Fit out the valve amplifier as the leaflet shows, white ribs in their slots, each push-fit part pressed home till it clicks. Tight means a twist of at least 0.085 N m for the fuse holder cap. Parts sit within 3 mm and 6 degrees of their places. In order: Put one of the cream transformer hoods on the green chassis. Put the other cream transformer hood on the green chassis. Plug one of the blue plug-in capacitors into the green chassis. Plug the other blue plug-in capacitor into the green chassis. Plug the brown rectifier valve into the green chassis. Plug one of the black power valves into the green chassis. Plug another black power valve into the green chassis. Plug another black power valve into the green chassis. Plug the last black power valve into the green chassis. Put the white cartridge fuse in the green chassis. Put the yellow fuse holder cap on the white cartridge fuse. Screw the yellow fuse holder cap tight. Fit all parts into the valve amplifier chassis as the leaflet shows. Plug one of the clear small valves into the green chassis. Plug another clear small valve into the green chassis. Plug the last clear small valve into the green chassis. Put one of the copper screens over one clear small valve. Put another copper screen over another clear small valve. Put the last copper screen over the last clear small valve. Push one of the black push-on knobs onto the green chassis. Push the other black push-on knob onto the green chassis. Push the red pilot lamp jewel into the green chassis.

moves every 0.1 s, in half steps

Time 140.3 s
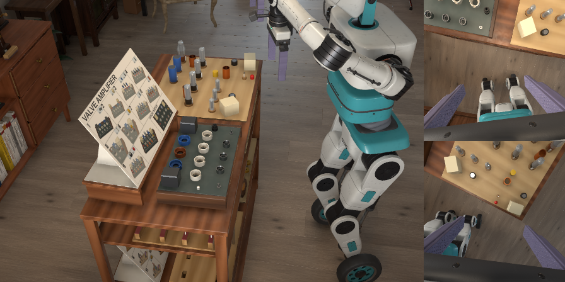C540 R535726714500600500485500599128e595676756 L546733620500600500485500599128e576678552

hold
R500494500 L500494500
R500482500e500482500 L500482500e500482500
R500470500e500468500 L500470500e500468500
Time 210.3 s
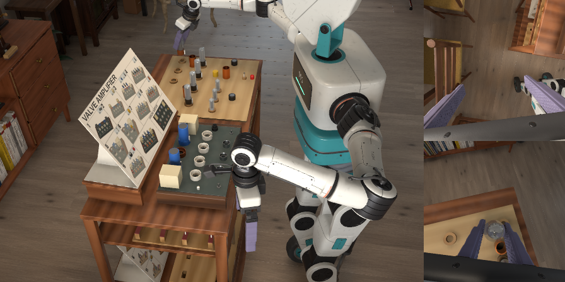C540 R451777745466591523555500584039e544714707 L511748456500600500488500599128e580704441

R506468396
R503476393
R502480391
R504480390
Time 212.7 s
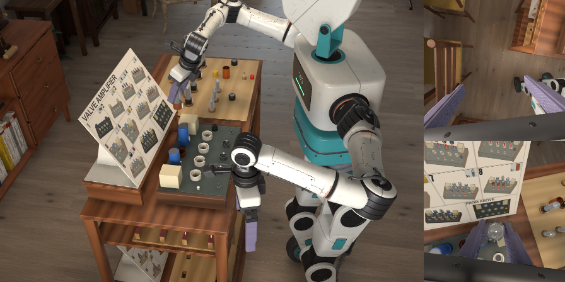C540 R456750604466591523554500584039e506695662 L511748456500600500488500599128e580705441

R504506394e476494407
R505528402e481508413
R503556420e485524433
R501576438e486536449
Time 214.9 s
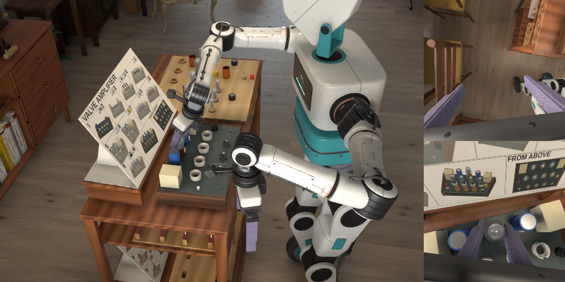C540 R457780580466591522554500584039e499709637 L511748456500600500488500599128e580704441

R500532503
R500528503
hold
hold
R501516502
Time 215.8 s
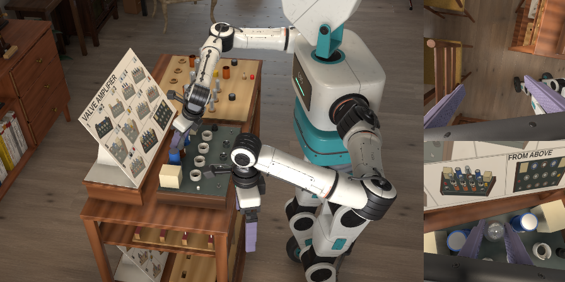C540 R457781580466591522554500584039e499710637 L511748456500600500488500599128e580705441

R503494500
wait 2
R503496500500500500511
R503498500
hold
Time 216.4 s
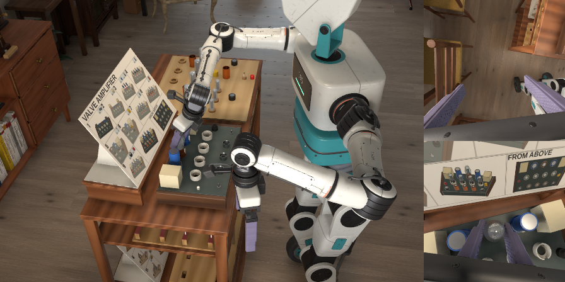C540 R457781580465591522554501584040e499710638 L511748456500600500488500599128e580704441

hold
R500500500
Re500492497
hold
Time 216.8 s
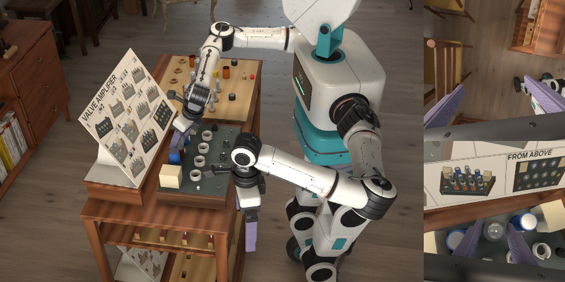C540 R457781580466591522554500584050e499709637 L511748456500600500488500599128e580704441

hold
hold
R500478500
R500454500
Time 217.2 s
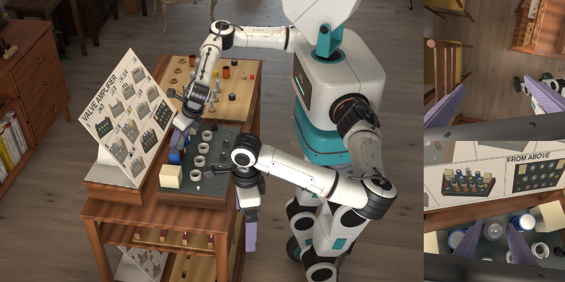C540 R457778580466591522554500584050e499708637 L511748456500600500488500599128e580704441

R500434500
R501426502
R499430513499498498500
R501448529
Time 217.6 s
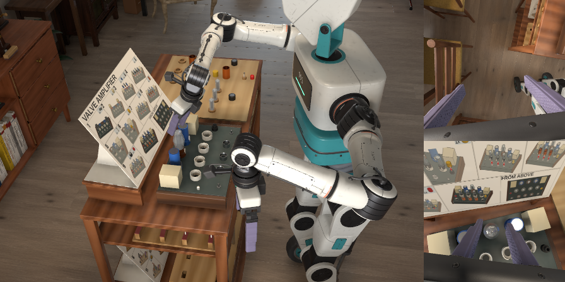C540 R457763582466592521553501584050e500701639 L511748456500600500488500599128e580704441

R503474557498494494500e508484558
R504492580496490491500e514496590
R504508597495488489500e520508606
R505516601494488487490e527514605
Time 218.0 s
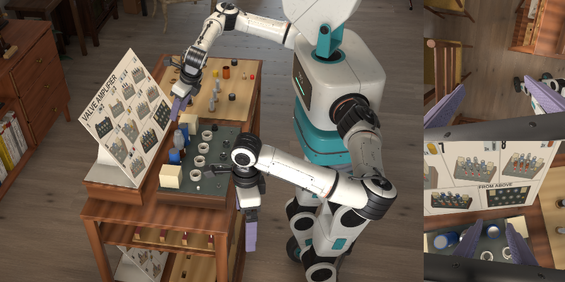C540 R458761597470594516548500588050e503700657 L511748456500600500488500599128e580704441

R506520603494488487500e535518602
R508520602494488487500e540524596
R507520605495488486500e545518586
R507520605495486486500
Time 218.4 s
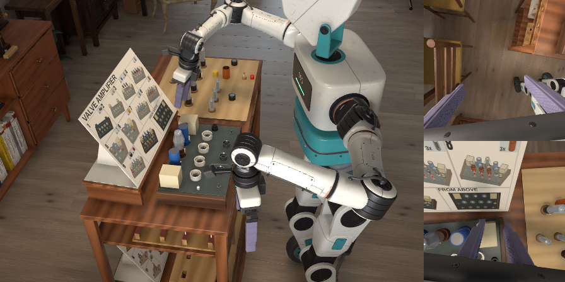C540 R460766622479597508538501592040e512704678 L511748456500600500488500599128e580705441

R506518603495486486500
R506518603497488485500
R507520605497488485500
R507520605497486485500
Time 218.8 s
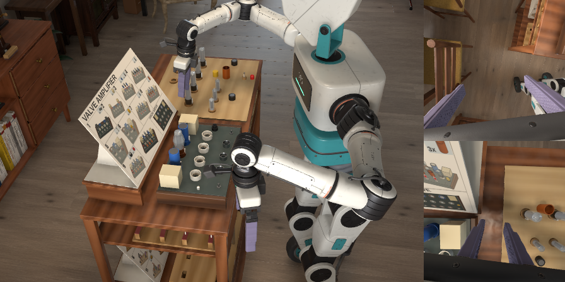C540 R461770645489599503529501596040e523709692 L511748456500600500488500599128e580705441

R507518605497486485500
R507518600498488487500e535506529
R506516589500490490500e527500521
R504516573500492493500
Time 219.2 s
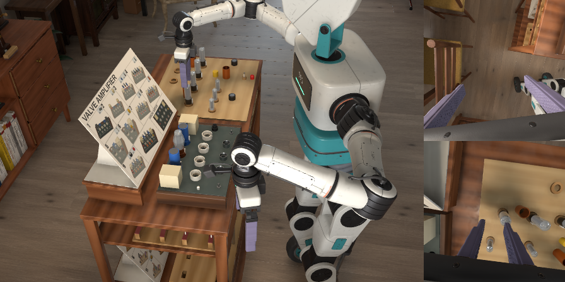C540 R463774666498600500520500598040e530711699 L511748457500600500488500599128e580704441

R503516549499494496500
R502516528500498497500
R501510512
R500504503502500499500
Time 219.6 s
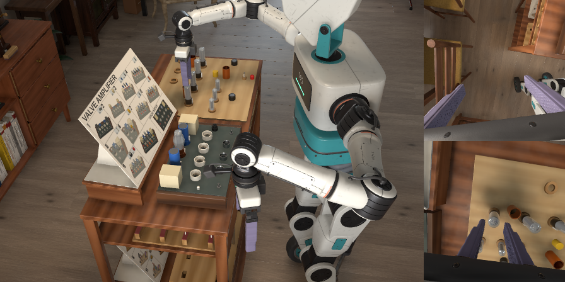C540 R463777671500600500519500598040e532712700 L511748456500600500488500599128e580705441

hold
hold
R500526500
R499550498
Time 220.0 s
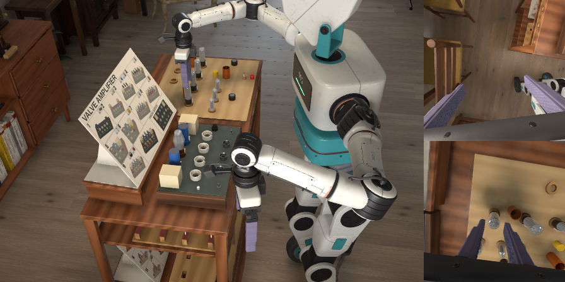C540 R463781671500600500518500598040e532712700 L511748456500600500488500599128e580705441

R497558500
R497552500
R500546500
R500540500
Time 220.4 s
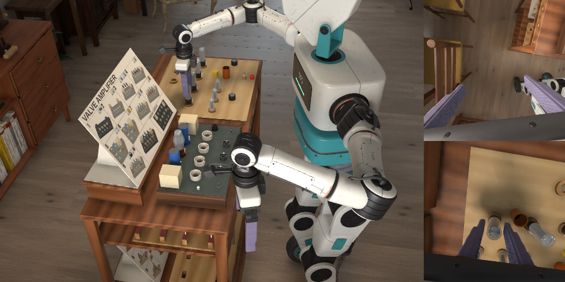C540 R463791671500600500519500598040e531716700 L511748456500600500488500599128e580705441

R500530500
R500522500
R499512498
hold
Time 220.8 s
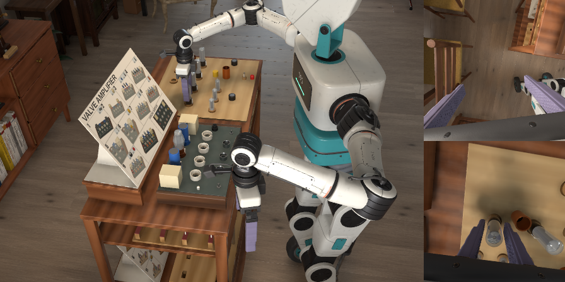C540 R463796671500600500519500598040e531718699 L511748456500600500488500599128e580705441

hold
R500498500500500500460
hold
R500500500
hold
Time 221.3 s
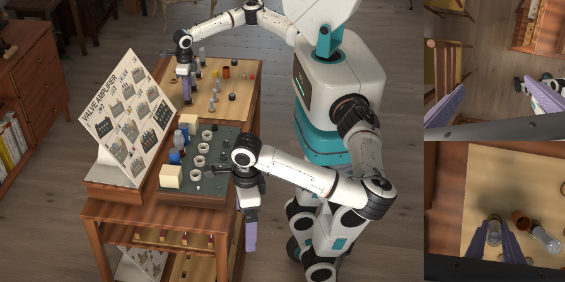C540 R463795671500600500519500598027e531718699 L511748456500600500488500599128e580705441

hold
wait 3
R502480499
R502456496
R507434483e504476502
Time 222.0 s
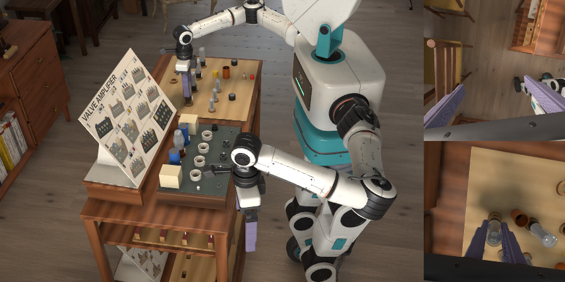C540 R463791670500600500519500598027e531716700 L511748457500600500488500599128e580705441

R516426464e503472500
R526434440
R537450420
R542464410
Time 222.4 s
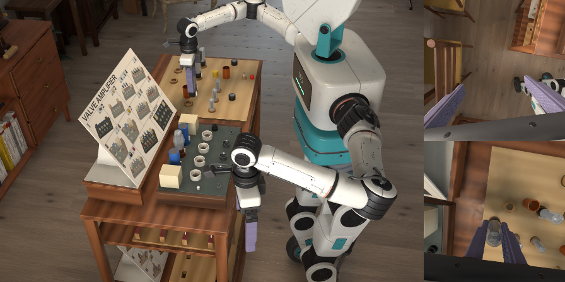C540 R469776656500600501519499598027e531712699 L511748456500600500488500599128e580704441

R544478406
R543486401e476486480
R545492400
R542492400
